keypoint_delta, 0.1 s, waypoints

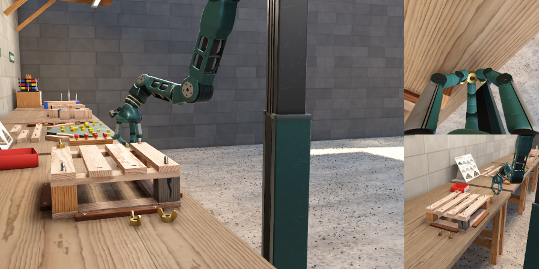R -273 247 1592, 1 100 -1, 90 0 44, 17, tips 0 -16 153, 15 9 153, -15 9 152. Base. Camera 306, 0 13 99, 100 0 0

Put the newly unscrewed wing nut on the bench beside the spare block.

R501535499511500508485500496t500513494i483490490m514492492 B500500500
